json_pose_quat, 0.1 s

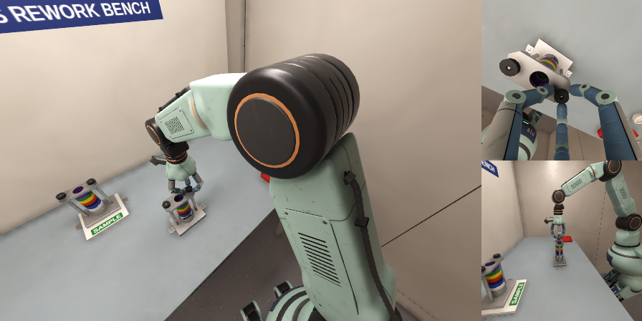R 455 184 1018, 1 0 -100, 37 -93 0, 30, tips 0 -23 147, 20 11 146, -20 12 146. Base. Camera 47 175 1515, 64 -31 -70, -43 -90 0
{"arm": {"position": [0.455, 0.184, 1.018], "rotation": [0.001, 0.982, 0.191, 0.005], "gripper": 0.030, "thumb": [0.000, -0.023, 0.147], "index": [0.020, 0.011, 0.146], "middle": [-0.020, 0.012, 0.146]}, "base": [0.000, 0.000, 0.000]}

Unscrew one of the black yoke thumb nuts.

{"arm": {"rotation": [-0.001, 0.997, -0.072, 0.004], "thumb": [0.000, -0.022, 0.147], "middle": [-0.019, 0.011, 0.146]}}
